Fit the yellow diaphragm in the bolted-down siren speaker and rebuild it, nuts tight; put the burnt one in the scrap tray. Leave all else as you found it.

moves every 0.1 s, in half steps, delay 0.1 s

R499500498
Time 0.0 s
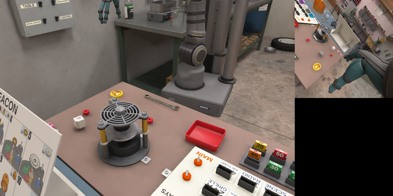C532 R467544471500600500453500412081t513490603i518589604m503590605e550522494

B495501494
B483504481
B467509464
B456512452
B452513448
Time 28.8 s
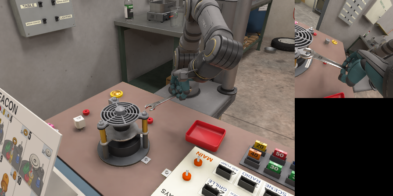C532 R522585387481598504467490594000t512529589i516547591m505527569e543531439

R488504488
R489504490
R492502492
R493500494
R495500498499500503500
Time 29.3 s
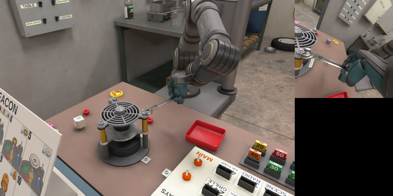C532 R520586384481598504468490594000t512529589i516547591m505527569e543533436

hold
hold
R498498501500500500500
hold
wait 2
R494500496
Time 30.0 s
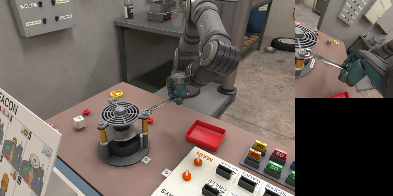C532 R519586384480598504468490594000t512529589i516547591m505527569e543533436

R490500493
R484500498499490498500
R482500508497480497500
R481498517497472497500
R479500522497468499500
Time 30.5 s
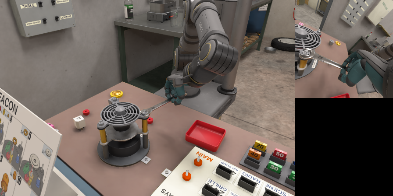C532 R518587384481598502463491592000t512529589i516547591m505527569e543533436

R477498523500466500500
R474498525500466500500
R472498526500466500500
R471498524500466500500
R473498518500466500500
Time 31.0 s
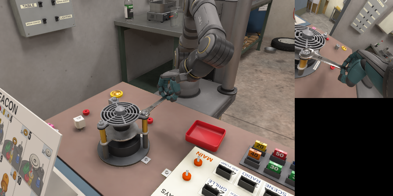C532 R513586388482598497443492582000t512528590i516546591m505527569e543528445

R474500516500466500500
R474500516500466500500
R472498515500466500500
R471498513500466500500
R471498513500466500500
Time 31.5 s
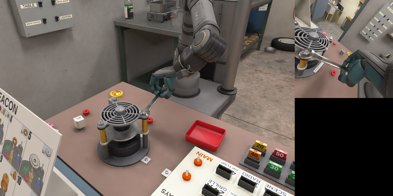C532 R509587391483598493426492566000t512528590i516546591m505527569e542525454

R470498511500466500500
R472498510500466500500
R471500509500466500500
R472500506498468501500
R478500505498476501500
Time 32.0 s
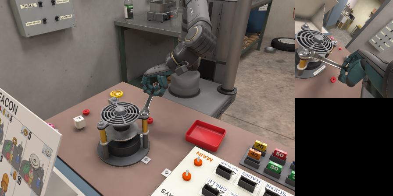C532 R503587392485598489412492547000t512528590i516546591m505527569e542523462

hold
R492498501500494500500
hold
hold
hold
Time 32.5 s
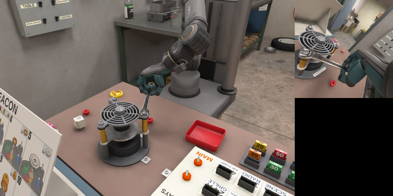C532 R501586393486598488409492540000t512528590i516546591m505527569e542522465

R504500500500506500500
R511500500501512502500
R512500501501512502500
R509500505
R505500511500504500500
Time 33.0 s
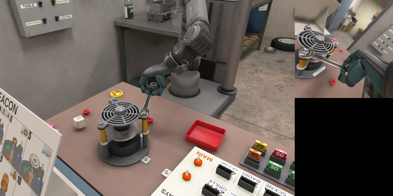C532 R503587393484598489411491544000t512528590i516546591m505527569e542522464

R502498514
R500498515
hold
hold
hold
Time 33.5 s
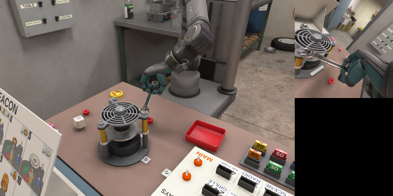C532 R503586395484598489411491545000t512528590i516546591m505527569e542522466

hold
R499498507
R498496514
R498494521
R498494521
R498496516
hold
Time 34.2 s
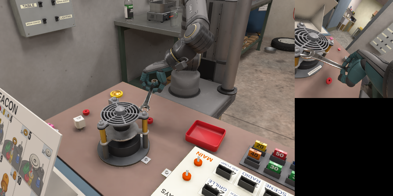C532 R503586398484598489411491545000t512528590i516546591m505527569e543522468

hold
hold
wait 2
R498500501e499492498
Re500484496
Re499474492
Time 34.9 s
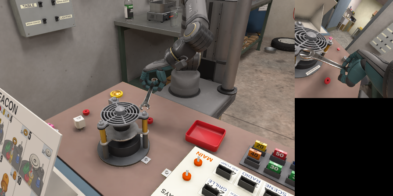C532 R503586399484598489411491545000t512528590i516546591m505527569e543522470

Re500466489
Re498458486
Re499452483
Re497448479
Re498446477
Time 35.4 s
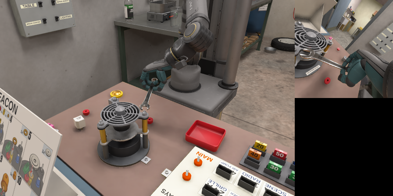C532 R503586399484598489411491545000t512528590i516546591m505527569e542515467

Re498448477
Re498450477
Re498456477
Re498462481
R498498501e499468483
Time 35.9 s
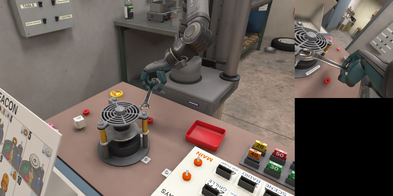C532 R503586399484598489411491545000t512528590i516546591m505527569e542505463

Re500478489
hold
hold
hold
hold
R495472498499498498500
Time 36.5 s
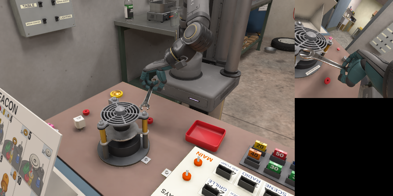C532 R503586399484598489411491545000t512528590i516546591m505527569e542501460

R489448496499494498500
R468434488500482500500
R449438479498470501500
R432456469498460501500
R423474464498454501500
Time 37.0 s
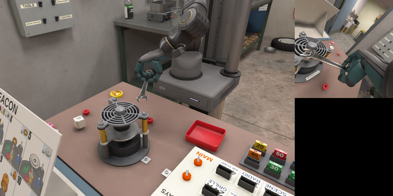C532 R498577396486598487407491536000t512528590i516546591m505527569e542500465

R418490464498450501500
R416498463498448501500
R416502463498448501500
R416502463498448501500
R418504462498448501500
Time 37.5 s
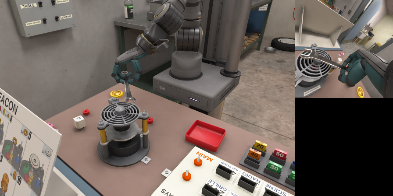C532 R483575389491598483400492504000t512528590i516546591m505527569e540500466

R418504462498448501500
R417504460498448501500
R415504461498448501500
R413504462498450501500
R413502462496450502500
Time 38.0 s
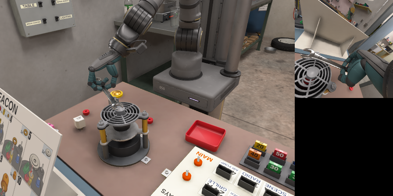C532 R468576381498598481405492469000t512528590i516546591m505527569e536501460

R412502460497450503500
R412504460496448502500
R414506459496448502500
R418510462496450500500
R429518468496458500500
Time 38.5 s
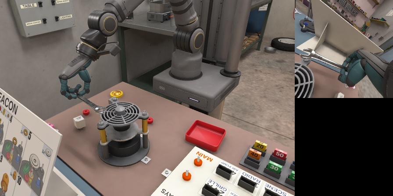C532 R452577373504598481421492439000t512528590i516546591m505527569e523506453

R446528476496466500500
R467536484
R483536492
R494528496
R497516499
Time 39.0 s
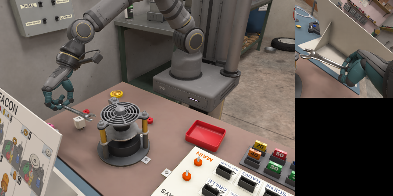C532 R443583369507598481433490426000t512528590i516546591m505527569e508514452

hold
hold
R500502500
R500500500
hold
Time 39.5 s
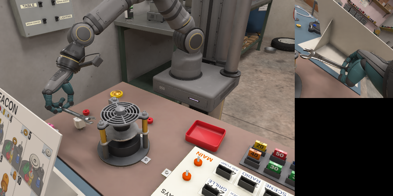C532 R443585369507598480433490426000t512528590i516546591m505527569e507515452

hold
R506502499504498498500
R512504497506496499500
R515506495
R515504495
R516504497502498499500
R513502499
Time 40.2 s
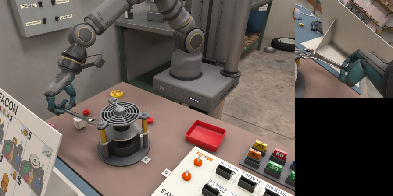C532 R445586369508598483434492425000t512528590i516546591m505527569e508515451

R510502498
hold
R504500498
hold
hold
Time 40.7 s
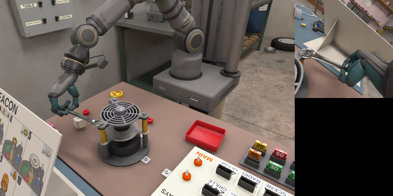C532 R447586368508598484435493425000t512528590i516546591m505527569e508514451

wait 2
R506500499
R512500497500498500500
R509500491500490500500
R502500484498482501500
R493500479498474501500
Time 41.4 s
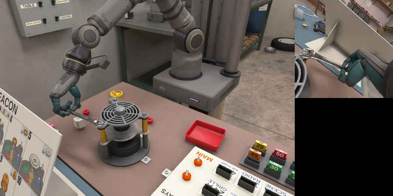C532 R449586368508598484436493424000t512528590i516546591m505527569e509514451

R491500475498470501500
R493498475500468500500
R491498471500468500500
R493498468499468498500
R494498468497468499500
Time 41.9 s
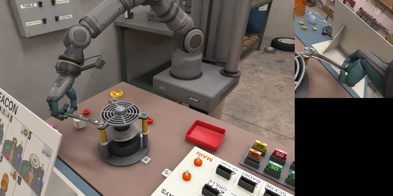C532 R448586364511598485451492413000t512528590i516545591m505527569e502519451

R495500469499468498500
R499500472500468500500
R499500474500468500500
R501500473498468501500
R502500475498468501500
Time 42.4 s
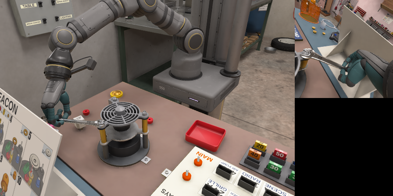C532 R447586358514598488471492405000t512528590i516546591m505527569e496528447

R502498475498470501500
R503498481500478500500
hold
hold
hold
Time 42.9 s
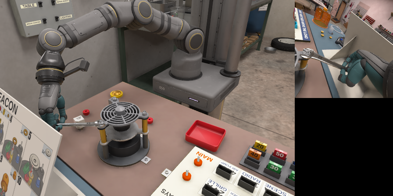C532 R448586354516598490489492401000t512528590i516546591m505527569e493536442

hold
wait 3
R503498501
hold
hold
hold
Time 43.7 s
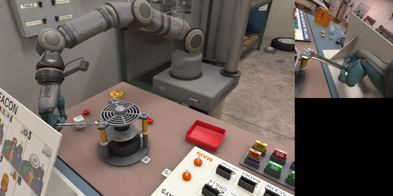C532 R448586354516598490489492401000t512528590i516546591m505527569e493536442

R501500508500508500500
R499500513500516500500
R498500514
R493498510500510500500
R489500505
R485500500
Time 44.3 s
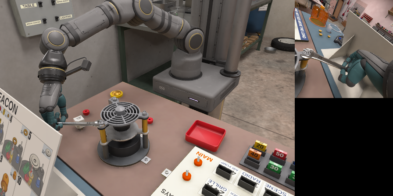C532 R447586355516598489483492402000t512528590i516546591m505527569e494533444

R485500500
hold
R494498501
hold
hold
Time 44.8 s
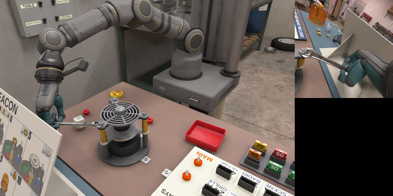C532 R445587355515598489482492402000t512528590i516546591m505527569e493535443

hold
R493498499
R488496497
R482494493
R480494494
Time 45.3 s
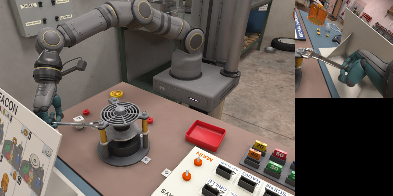C532 R444586355515598489482492402000t512528590i516546591m505527569e493536442

R485494496
hold
hold
hold
hold
hold
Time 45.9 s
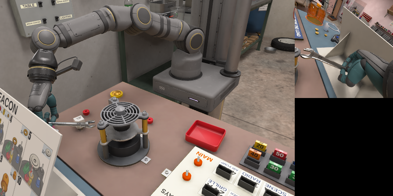C532 R442585354515598489482492402000t512528590i516546591m505527569e492540440

R500498500
Re501514497
Re503524497
R500498500e504536494
Re505542491
Re506550489
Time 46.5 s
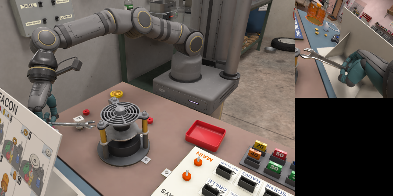C532 R442585354515598489482492402000t512528590i516546591m505527569e492543440

Re505556487
Re504560485
Re505562482
Re504558481
R501500502e502546484
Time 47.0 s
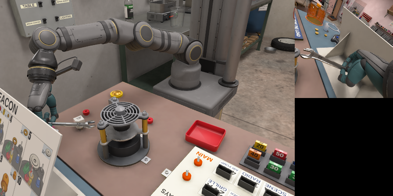C532 R442585354515598489482492402000t512528590i516546591m505527569e493553437

hold
hold
hold
hold
R501480506500502500500
R499460513500504500500
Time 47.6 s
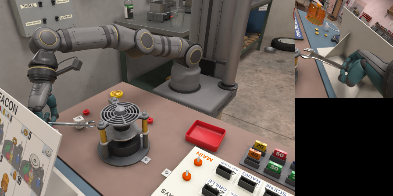C532 R442585354515598489482492402000t512528590i516546591m505527569e494559435

R501454528500510500500
R504464540500514500500
R509476551500516500500
R512482556502518499500
R512486571502524499500
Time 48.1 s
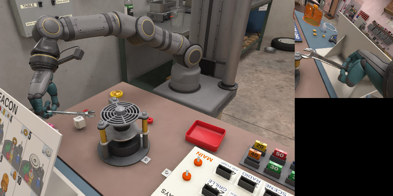C532 R442579359515598488476492403000t512528590i516546591m505527569e495548443

R516490596502532499500
R520494618500540500500
R522498633502544499500
R522504634502546499500
R523510632504544498500
